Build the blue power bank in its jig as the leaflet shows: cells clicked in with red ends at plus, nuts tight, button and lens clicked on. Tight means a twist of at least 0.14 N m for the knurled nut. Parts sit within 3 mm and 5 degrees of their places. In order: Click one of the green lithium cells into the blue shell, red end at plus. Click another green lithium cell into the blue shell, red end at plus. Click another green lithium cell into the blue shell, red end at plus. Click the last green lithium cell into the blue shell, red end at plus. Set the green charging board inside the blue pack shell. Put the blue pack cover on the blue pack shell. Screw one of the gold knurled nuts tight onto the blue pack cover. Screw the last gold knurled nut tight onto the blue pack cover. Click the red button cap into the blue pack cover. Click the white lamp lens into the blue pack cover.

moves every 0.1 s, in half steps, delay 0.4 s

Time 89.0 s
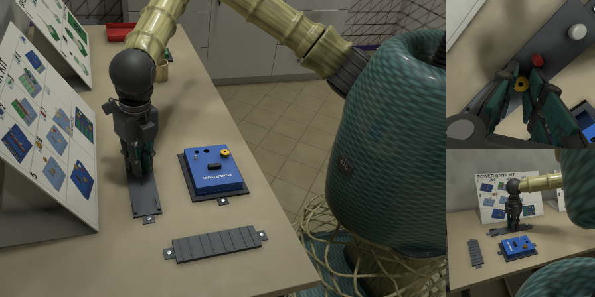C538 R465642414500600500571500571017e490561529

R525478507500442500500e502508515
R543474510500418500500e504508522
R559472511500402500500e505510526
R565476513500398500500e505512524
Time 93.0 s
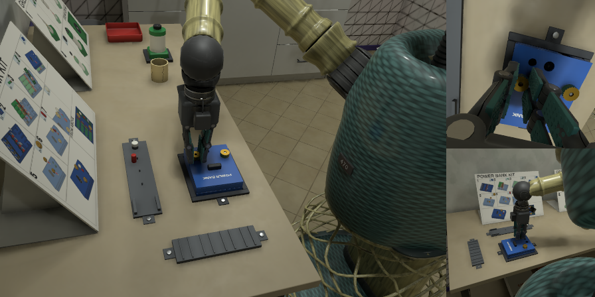C538 R497635420500600500599500515017e499550537

R500506500501606498500e525456480
R500506500501606498500e525458478
R500506500500606500500e528456475
R500506500502606501500
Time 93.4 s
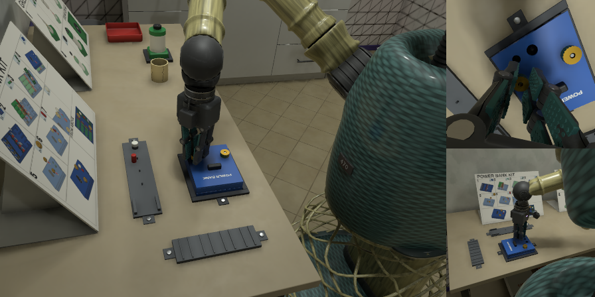C538 R497635420500600500575500434017e505539534

R500506500501606498500e534450468
R500506500500608500500e535450466
R500506500500606500500
R500506500500606500500e542446456
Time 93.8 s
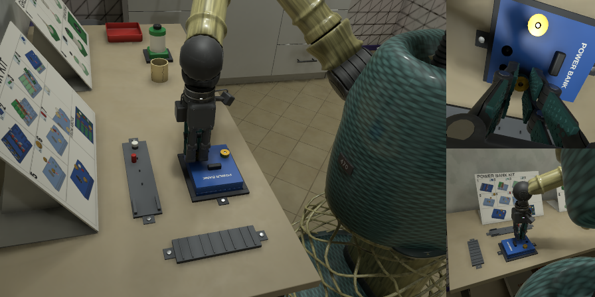C538 R497635420500600500508500400017e512528529

R500506500500606500500
R500506500501600498500e546448449
R500506500502564501500
R500506500502524501500
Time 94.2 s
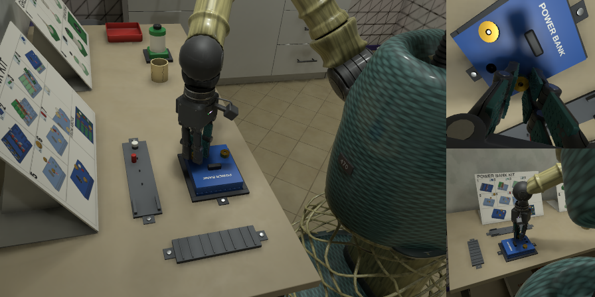C538 R497635420500600500436500423017e520517522

hold
R500504500500502500500
hold
R500506500500500500510
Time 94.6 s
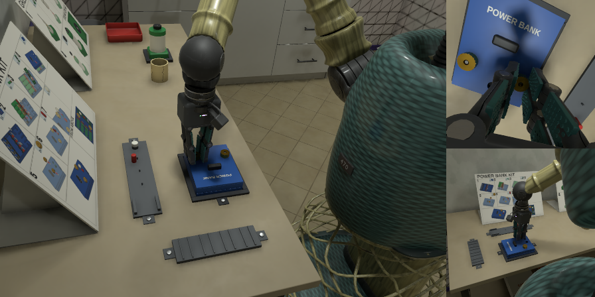C538 R497636420500600500408500461017e527510515

R500506500500500500509
hold
hold
R500498500500492500500e491508508
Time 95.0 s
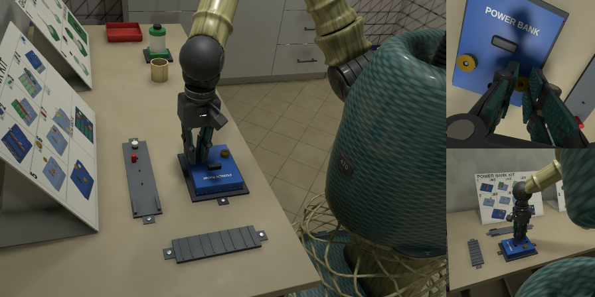C538 R497636420500600500408500462017e527510515

R500498500500456500500e474528526
R500500500500418500500e457548542
R500500500500400500500e451556546
R500500500500396500500e452558542
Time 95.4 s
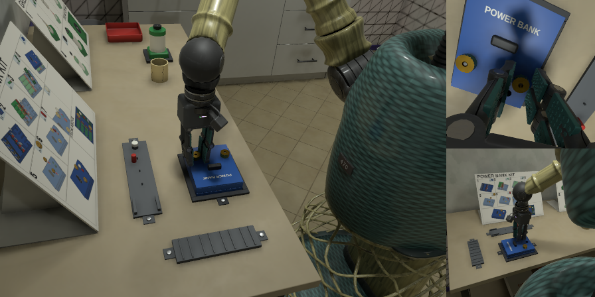C538 R497636421500600500408500460026e526510515

R500500500500396500500e456556537
R500500500500396500500e459556534
R500500500500396500500
R501500498500396500500e466552525
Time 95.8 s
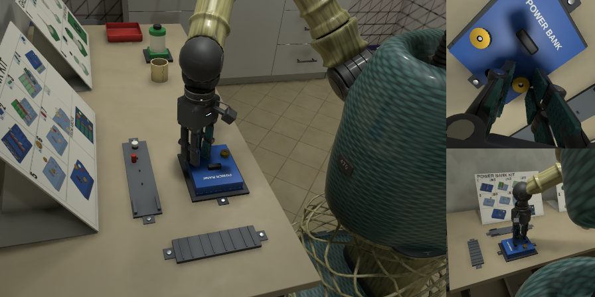C538 R497636421500600500445500416026e519518522

R501500498500396500500
R500500500500396500500e469550520
R500500500500396500500
R501500498500396500500e475544516
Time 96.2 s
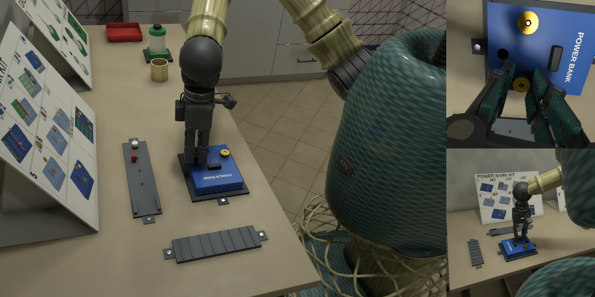C538 R497636420500600500529500404026e509532531

R501500498500396500500e475546516
R500500500500396500500
R502500501500396500500e480540511
R502500499500396500500
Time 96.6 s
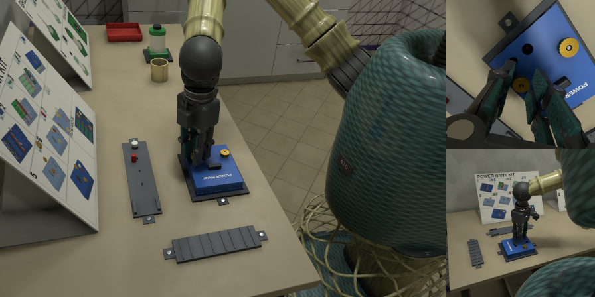C538 R497636421500600500582500443026e505540534

R501500498500396500500e481538509
R500500500500396500500
R500500500500396500500e483536508
R500500500500394500500
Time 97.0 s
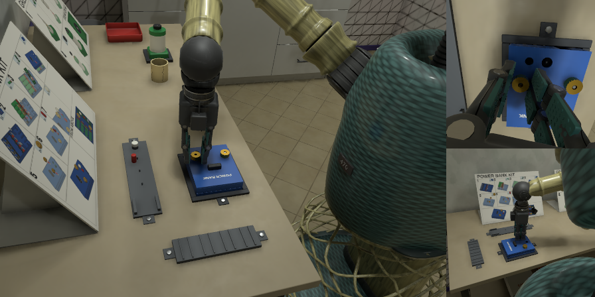C538 R497636420500600500598500518026e500549537

R501500498500394500500e484536506
R501500498500396500500
R500500500500396500500e488532507
R500498500500396500500
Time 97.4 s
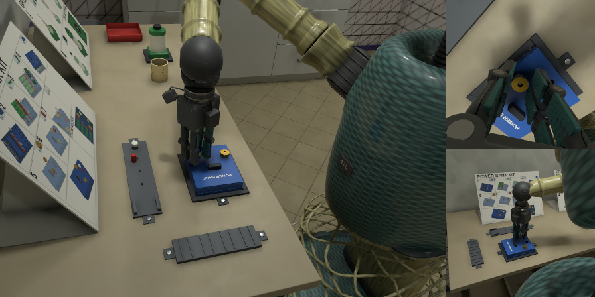C538 R497636421500600500558499582026e496556538

R502500501500396500500e488530505
R501500498500396500500
R500500500500396500500e489530503
R500498500500402500500
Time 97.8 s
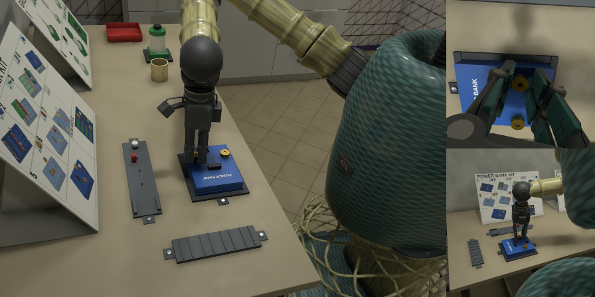C538 R497636420500600501484500599026e493563539

R502500501500438500500
R501500498500478500500
R501500498
hold
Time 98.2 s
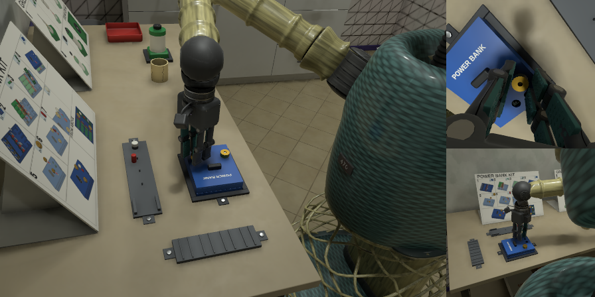C538 R497635421500600501420500560026e491569540

hold
hold
R501500498500500500474
hold
hold
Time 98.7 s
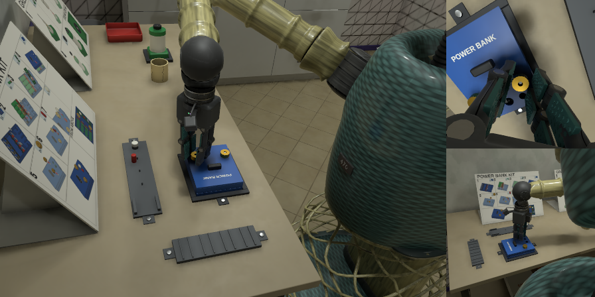C538 R497635421500600500410500544026e490571540

hold
hold
hold
R500500500500522500500e501500502
R500500500500564500500
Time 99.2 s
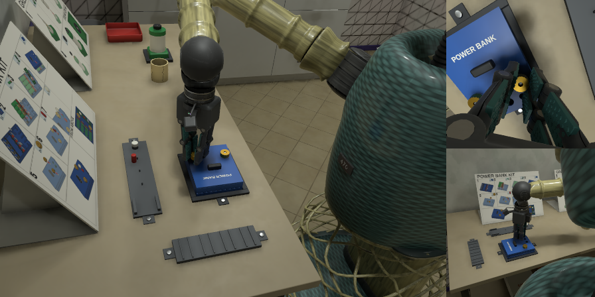C538 R497636420500600500410500544017e490571540

R500502500500594500500e508478500
R500502500500604500500
R500502500500604500500e509476498
R500502500500606500500
R500502500500606500500e511474499
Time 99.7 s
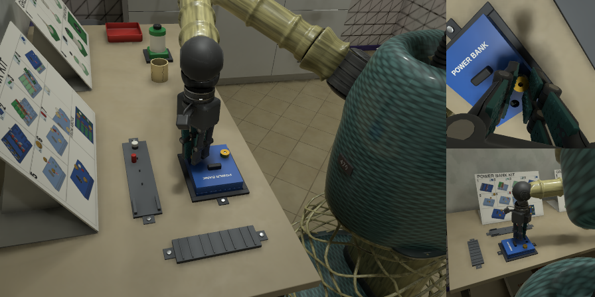C538 R497636420500600500428500569017e491569540

R500502500500604500500
R500502500500604500500e514470496
R500502500500604500500
R500502500500604500500e513470491
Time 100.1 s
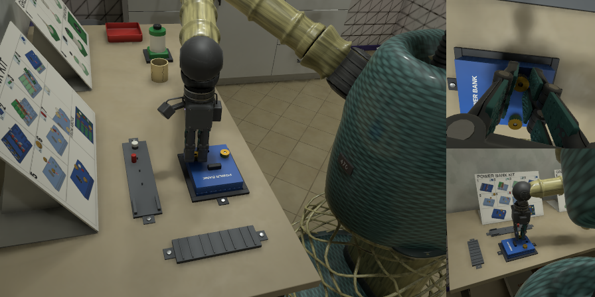C538 R497636420500600500507500600017e494562539

R500502500500604500500
R501502498500606500500e515466492
R501502498502606501500
R500502500501604498500e518464489
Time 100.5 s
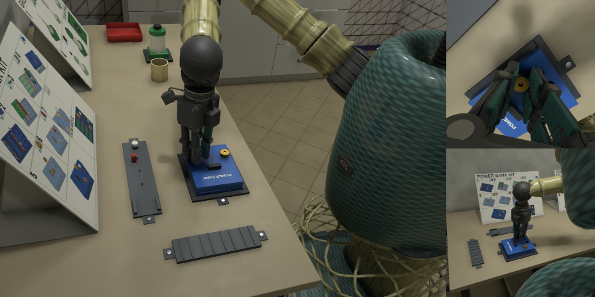C538 R497636421500600500568500574017e496557539

R500502500500604500500e517466490
R500502500500604500500
R500502500500604500500e521460485
R500502500500604500500
